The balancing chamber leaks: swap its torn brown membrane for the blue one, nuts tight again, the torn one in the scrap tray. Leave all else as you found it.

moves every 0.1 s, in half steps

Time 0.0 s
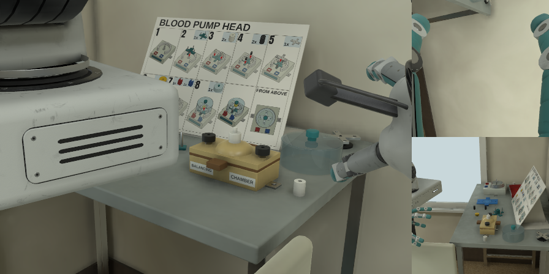C517 R552532352535540585590461481158t500410647i585472647m553573647r447573647l415472647e493417328

R499500502
R502498504489488495500t500504500i496501500m498497500r502497500l504501500
R505494508474470488500t500507500i493502500m496494500r504494500l507502500
R507492512463460483500t500510500i491503500m494492500r506492500l509503500
R508492510457456482500t500510500i491503500m494492500r506492500l509503500
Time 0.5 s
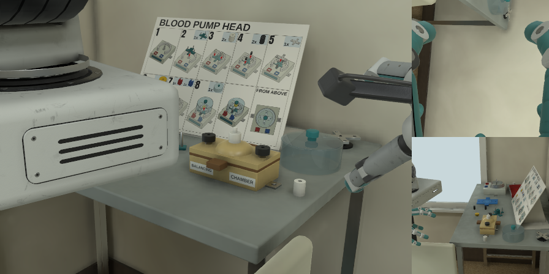C517 R553531354520555581587452511145t500419647i577475647m547565647r453565647l423475647e492414334

R506492509455452480500t500509500i490503500m494492500r506492500l510503500
R505494508457452482500t500506500i490504500m494492500r506492500l510504500
R505494508460452481500t500505500i490504500m494491500r506491500l510504500
R503494509461452479500t500505500i491503500m494492500r506492500l509503500
R505494510461452479500t500506500i496501500m498497500r502497500l504501500
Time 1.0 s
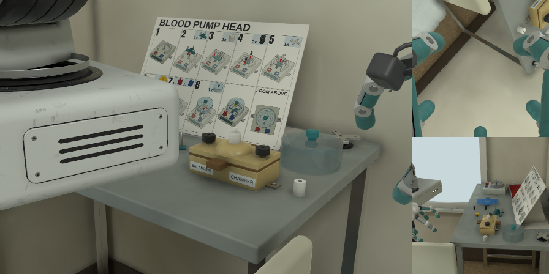C517 R554531356500581558560453565118t500430647i563480647m539553647r461553647l437480647e486409345

R504494512461450479500t500507500i496501500m498497500r502497500l504501500
R502494511462450478500t500503501i491503500m494492500r506492500l509503500
R502494511464450479500t500520499i466511494m479471494r521471494l534511494
R502494511467450478500t500499500i501500500m500500499r500500499l499500500
R504494512468448476500t500499499m506508500r494508500
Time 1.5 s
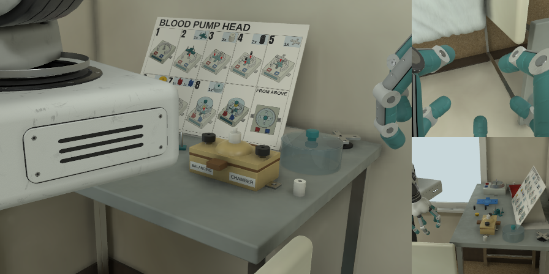C517 R555530358498597526511475596089t500441647i547485646m529540646r471540646l453485646e479406354

R504494512469448475500t500502499i509497501m506508501r494508501l491497501
R502496511469450475500t500504499i502499499m502502500r498502500l498499499
R504496512471450471500t500499500i502499500m501502500r499502500l498499500
R505494515474450466500t500494500i506498500m503505500r497505500l494498500
R503492517480454465500
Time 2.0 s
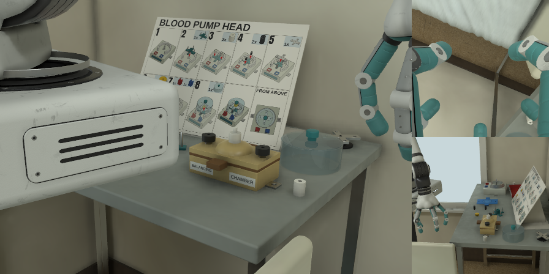C517 R557529360516599503465503594104t500439647i557481647m535548646r465548646l443481647e467403358

R504492519487462465500
R505494515494476472500
hold
hold
hold
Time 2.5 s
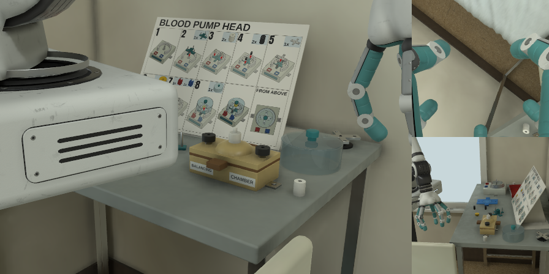C517 R558528363534594502450517585109t500437646i560481647m537551646r463551646l440481647e459403358

hold
B500502500
B498508500
B496517500
B495526500
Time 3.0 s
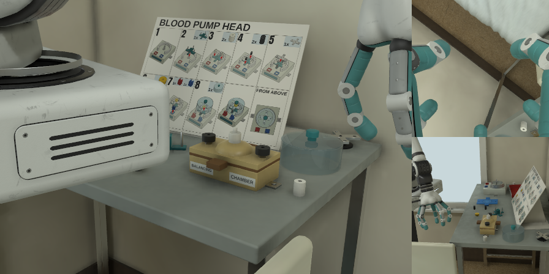C517 R555528366534594502450516585109t500437646i560481647m537551646r463551646l440481647e457403360

B493533500
R498498503 B492539500
B491545500
B490550500
B489553500
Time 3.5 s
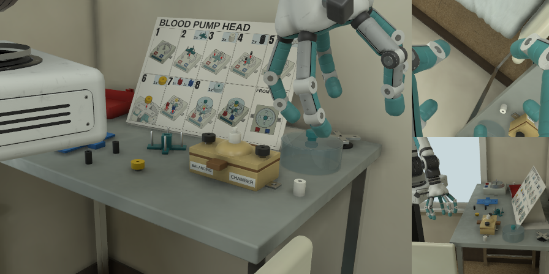C517 R536528383534594502450516585109t500437646i560481647m537551646r463551646l440481647e440403376

B488555500
B488557500
B488557500
B488556500
B489554500
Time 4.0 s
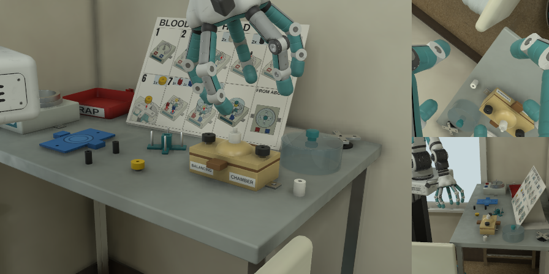C517 R512528404534594502450517585109t500437646i560481647m537551646r463551646l440481647e415403396

B490550501
B491545501
B492539500
B493532500
B494525500
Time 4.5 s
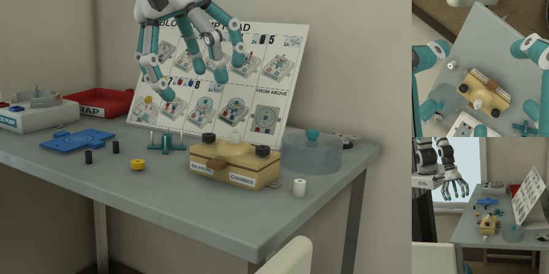C517 R495528418534594502450517585109t500437646i560481647m537551646r463551646l440481647e397403412

B496517500
B498509500
hold
hold
hold
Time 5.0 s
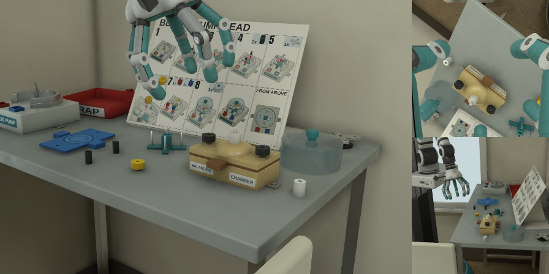C517 R492528420534594502450517585109t500437646i560481647m537551646r463551646l440481647e394403415

hold
hold
R511506509504508501500t500504500i497501500m498497500r502497500l503501500
R523512520509520504500t500508500i493502500m496494500r504494500l507502500
R531516525516542508500t500511500i490503500m494491500r506491500l510503500
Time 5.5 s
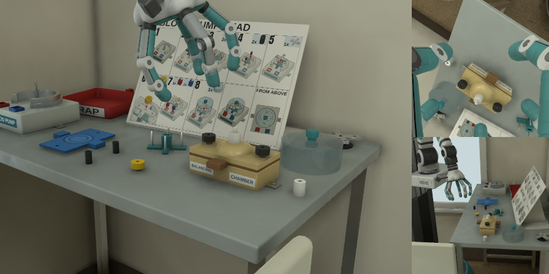C517 R495530423532595503460511591100t500443647i556482647m534547646r466547646l444482647e397403415

R535516527522562510500t500511500i489504500m493490500r507490500l511504500
R534516529524572511500t500511500i489504500m493490500r507490500l511504500
R532516528523574513500t500511500i489504500m493491500r507491500l511504500
R532516528521574511500t500511500i489504500m493491500r507491500l511504500
R532516528521576511500t500511500i489504500m493491500r507491500l512504500
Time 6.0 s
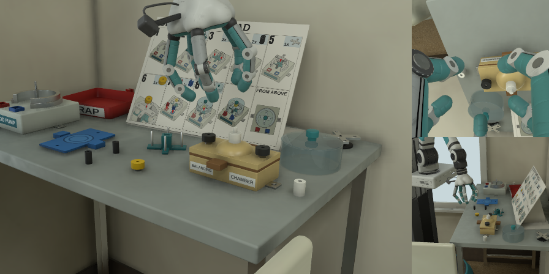C517 R503534431525597503520492598069t500458647i541487647m525535646r475535646l459487647e412406418

R531516525518576512500t500511500i488503500m493491500r507491500l512503500
R531516525516576513500t500511500i488503500m493490500r507490500l511503500
R532516528516576513500t500505499i492502498m496494498r504494498l508502498
R532516528514576512500t500520491i473509486m484477486r516477486l527509486
R530518527512578510500t500502500i499501500m500499500r500499500l501501500
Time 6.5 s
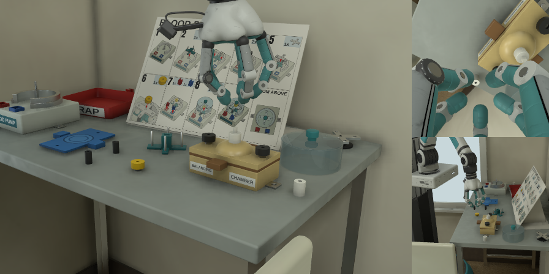C517 R513540439514599503585486551022t500480642i517494641m511515640r489515640l483494641e427411422

R529518526510578511500t500503499i496501499m498497499r502497499l504501499
R530520524508578510500t500513493i483506490m489486490r511486490l517506490
R530520524506578509500t500496502i506498503m503505503r497505503l494498503
R527522525505578510500
R527526525505578510500m509512508r491512508
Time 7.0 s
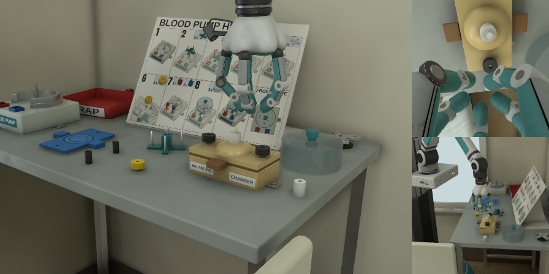C517 R521546446505600501598495479031t500475645i522493645m513519645r487519645l478493645e439419427

R526532522502576508500l493498503
R521534519500568507500
R513532513501546506500
R506526506501524503500
R502514501500510500500
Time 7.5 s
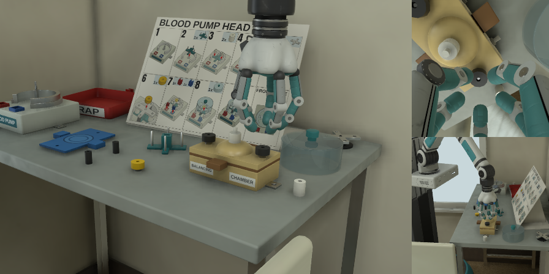C517 R526555450499600500579500439037t500473646i526492646m516522647r484522647l474492646e449427430

hold
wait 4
R499498497
R498496496
hold
hold
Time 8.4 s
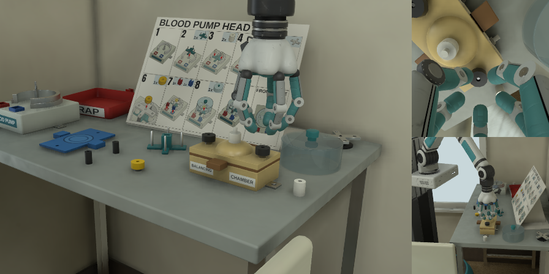C517 R526554450500600500579500439037t500473646i526492646m516522647r484522647l474492646e449427430

hold
R498516496t500501500i499501500m499498499r501498499l502501499
R497532493t500506498i492503497m494492496r506492496l509503496
R498536492t500501499i498501499m498498499r502498499l502501499
R497532493t500499501i501500501m501502501r499502501l498499501
